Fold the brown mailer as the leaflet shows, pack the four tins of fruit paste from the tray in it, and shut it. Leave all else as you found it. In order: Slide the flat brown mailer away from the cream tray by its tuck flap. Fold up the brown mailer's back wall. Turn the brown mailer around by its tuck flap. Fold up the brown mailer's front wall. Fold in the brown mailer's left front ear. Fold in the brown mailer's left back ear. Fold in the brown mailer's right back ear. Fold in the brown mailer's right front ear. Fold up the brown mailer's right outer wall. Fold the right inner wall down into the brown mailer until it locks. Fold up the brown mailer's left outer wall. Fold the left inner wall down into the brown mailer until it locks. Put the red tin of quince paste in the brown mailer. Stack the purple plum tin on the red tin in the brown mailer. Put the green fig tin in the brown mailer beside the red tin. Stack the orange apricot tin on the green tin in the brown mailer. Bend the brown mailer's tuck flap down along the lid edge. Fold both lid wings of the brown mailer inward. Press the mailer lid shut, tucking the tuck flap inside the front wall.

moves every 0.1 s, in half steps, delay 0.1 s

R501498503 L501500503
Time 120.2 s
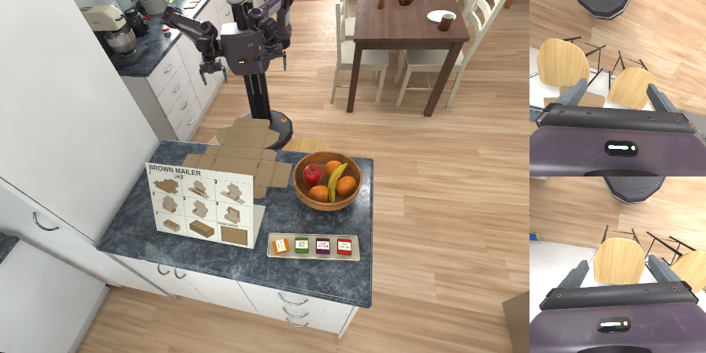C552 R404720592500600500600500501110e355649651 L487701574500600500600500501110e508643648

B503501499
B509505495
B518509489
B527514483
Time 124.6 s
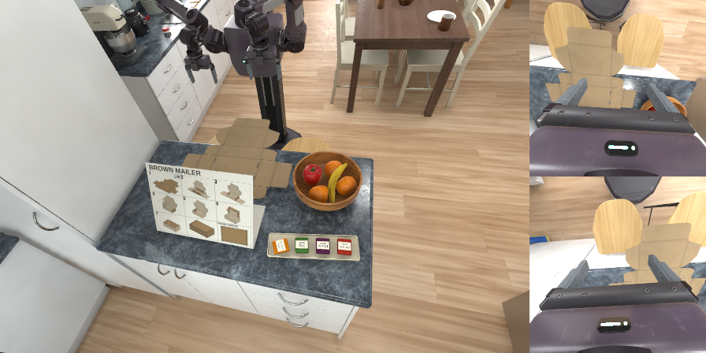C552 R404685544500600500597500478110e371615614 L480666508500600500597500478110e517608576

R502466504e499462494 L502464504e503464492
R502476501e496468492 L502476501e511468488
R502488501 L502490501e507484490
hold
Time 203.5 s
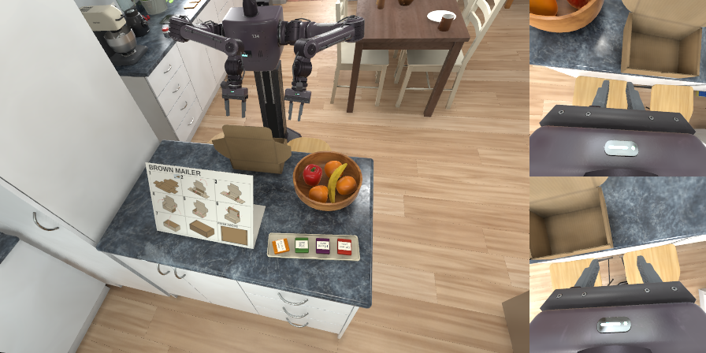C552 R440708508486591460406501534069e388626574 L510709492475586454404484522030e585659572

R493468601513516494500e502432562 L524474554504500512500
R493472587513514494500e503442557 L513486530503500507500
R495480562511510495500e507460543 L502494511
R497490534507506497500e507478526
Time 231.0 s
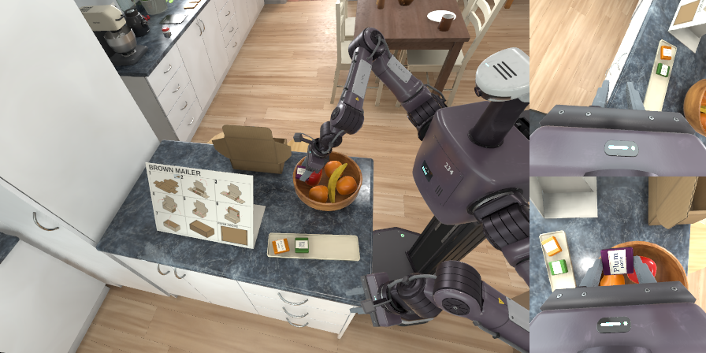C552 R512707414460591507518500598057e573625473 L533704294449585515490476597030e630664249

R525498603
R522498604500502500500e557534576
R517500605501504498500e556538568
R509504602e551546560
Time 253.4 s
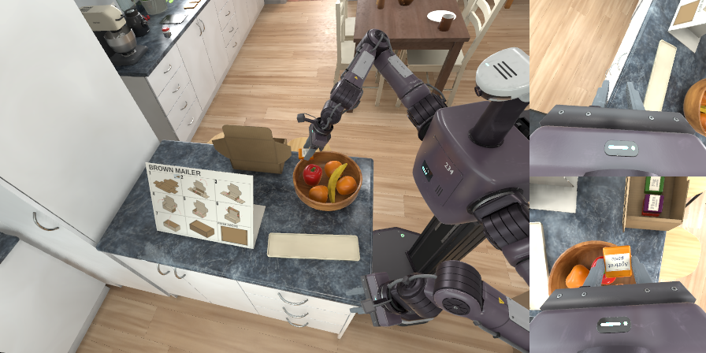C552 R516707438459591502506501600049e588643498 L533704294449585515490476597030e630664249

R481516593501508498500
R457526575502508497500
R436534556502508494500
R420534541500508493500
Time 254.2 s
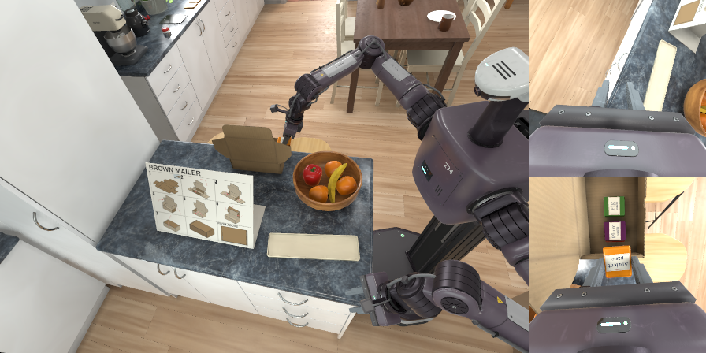C552 R489719463467594507519500598049e576644491 L532704294449585515490476597030e630664249

R400512513498506499500e420516433
R406526515
R416542514500504500500
R441558509e446550447
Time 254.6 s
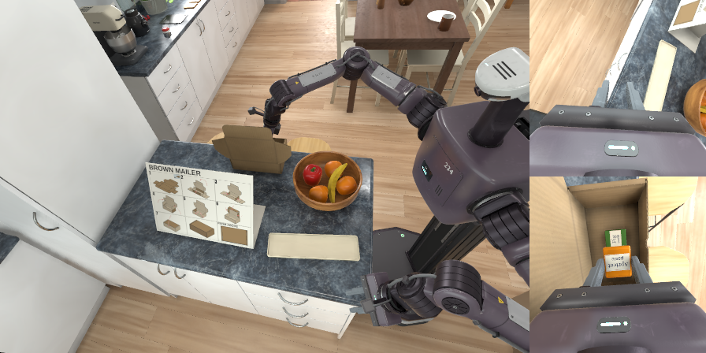C552 R466725467469595507523500597049e560649476 L532704294449585515490476597030e630664249

R465570503e463554466
R486562500e481540482
R497542498499500502515e487522487
R501522498e492512490
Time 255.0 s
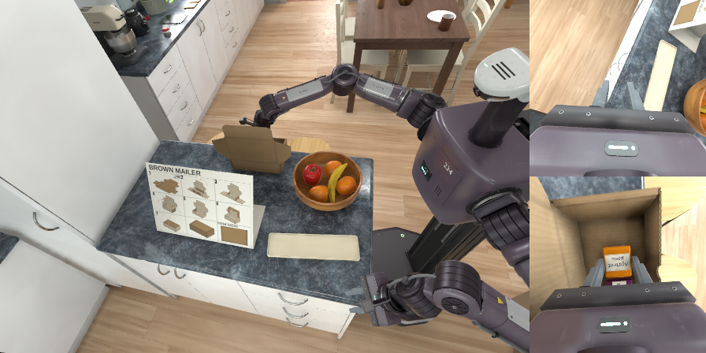C552 R460737468468595508523500597049e556657472 L532704294449585515490476597030e630664249

R502508497e492508490
hold
hold
hold
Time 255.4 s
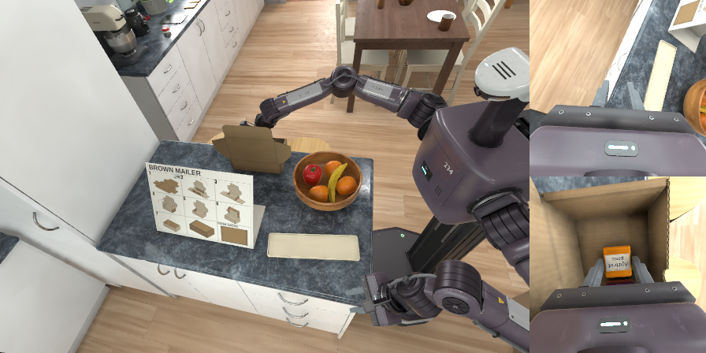C552 R460740468468595508524500597064e555657472 L532704294449585515490476597030e630664249

hold
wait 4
R504498498
hold
hold
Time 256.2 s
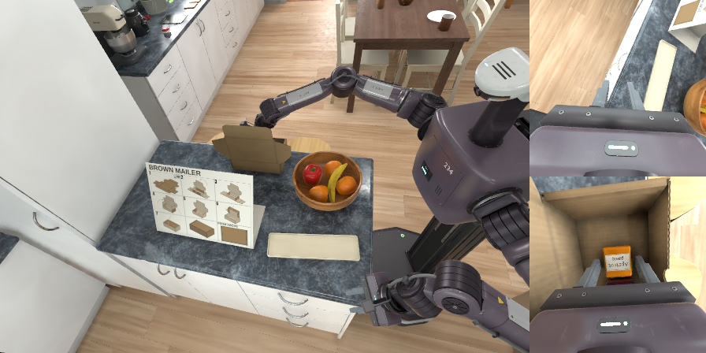C552 R461740467468595508523500597064e555657472 L532704294449585515490476597030e630664249

hold
R504476501
R507452500
R520430499
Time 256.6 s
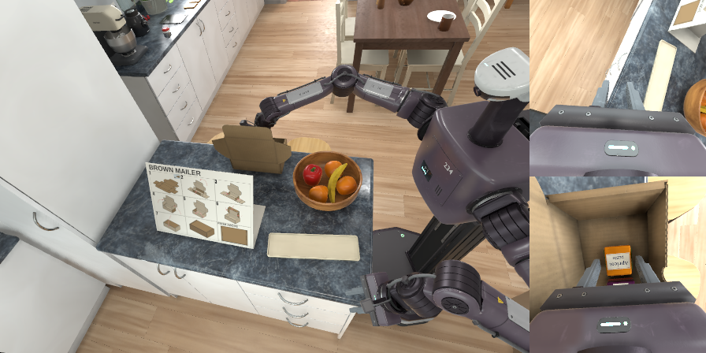C552 R461735467468595508524500597064e556655473 L532704294449585515490476597030e630664249

R541420496
R565426493
R582444489
R594462485
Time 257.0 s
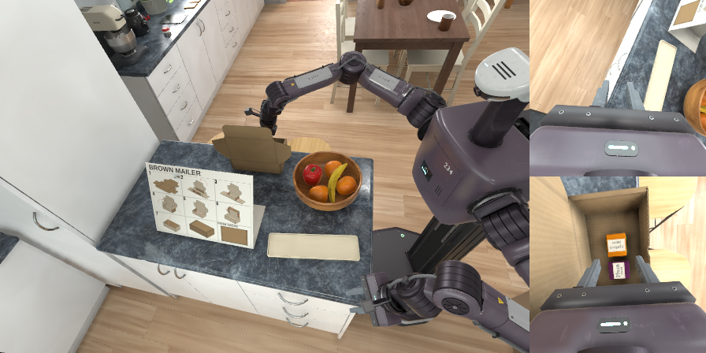C552 R473720466468594508524500597064e566648483 L533704294449585515490476597030e630664249

R599472481
R601474481
R599474477e557490538
R596476468496498502500e557490533
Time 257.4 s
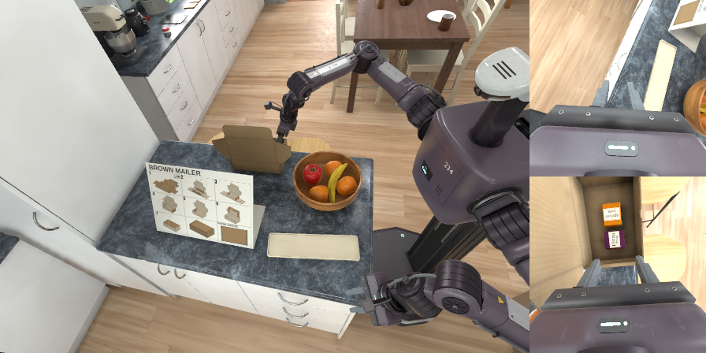C552 R495713462468594508523500597064e580647495 L532704294449585515490476597030e630664249

R591476457491496503500
R585476444486494507500
R578476434482492509500
R575478430481492511500
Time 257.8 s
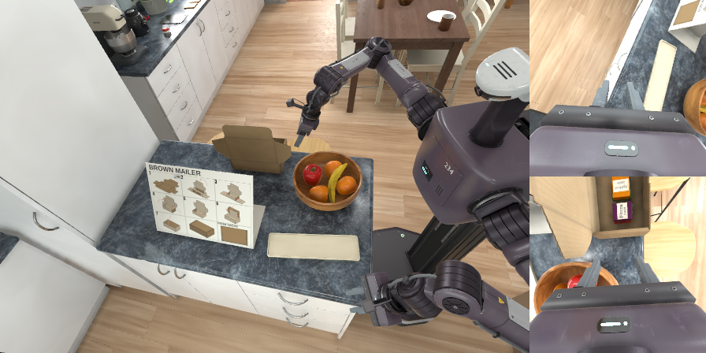C552 R513708450462592497519511598064e592652503 L533704294449585515490476597030e630664249

R570478434481492511500
R552482451486494507500
R531490468491496503500
R514496483494498501500
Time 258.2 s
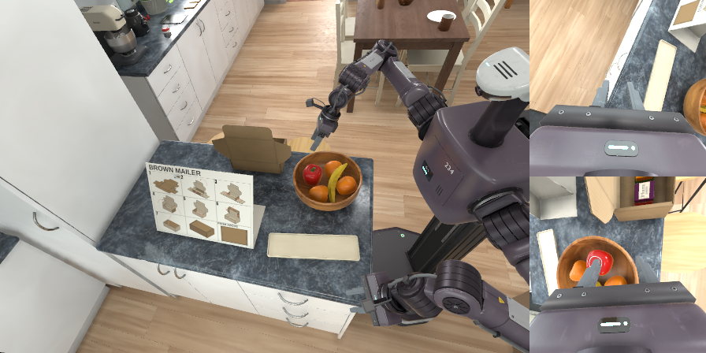C552 R524704440456589486514522597064e598657506 L533704294449585515490476597030e630664249

hold
hold
hold
hold
B498497503
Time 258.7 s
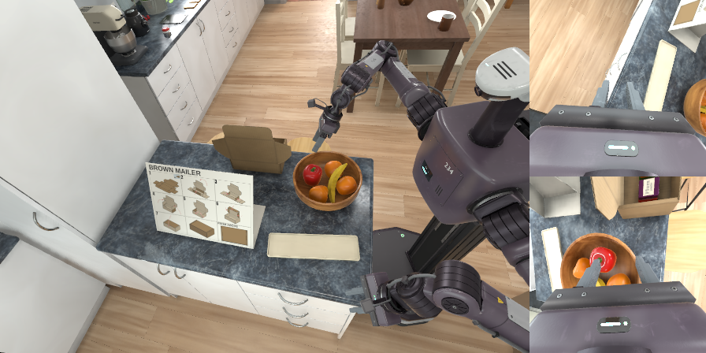C552 R525704439456589485513523596064e598657506 L532704294449585515490476597030e630664249

B493491507
B488485513
R507498507 B484479518
B480473523
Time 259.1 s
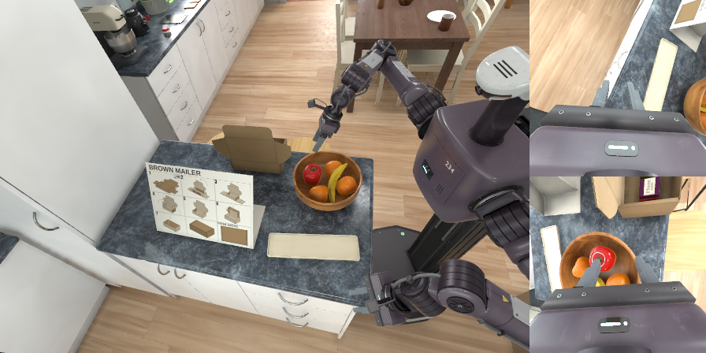C552 R526704440457589484511523597064e598657511 L538704295449585514487476596030e639664255

B476468527
B473463532
B470459536
B467455539
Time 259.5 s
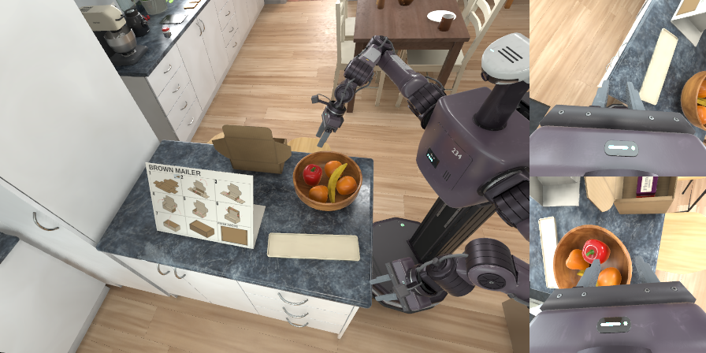C552 R531704446458589480502523597064e595657523 L555704303448585509478476595030e660664272

B465451542
B463447545
B461445546
B460444547
